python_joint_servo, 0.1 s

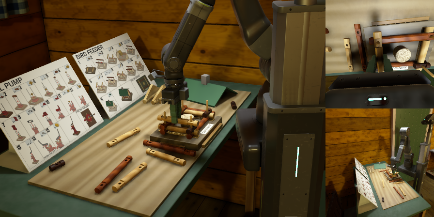R joints -95 35 116 0 29 28, 93 341 99, 0 0 -100, 92 -38 0, 19. Torso joints 443. Base. Camera -1163 256 669, 92 9 -39, 8 -100 -6
arm.servo_j([-1.665, 0.618, 2.027, 0.002, 0.499, 0.487])
arm.gripper.move(0.019)
torso.move(0.443)
base.move(0.000, 0.000, 0.000)

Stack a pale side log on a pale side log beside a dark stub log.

arm.servo_j([-1.666, 0.650, 2.033, 0.000, 0.460, 0.489])
arm.gripper.move(0.015)
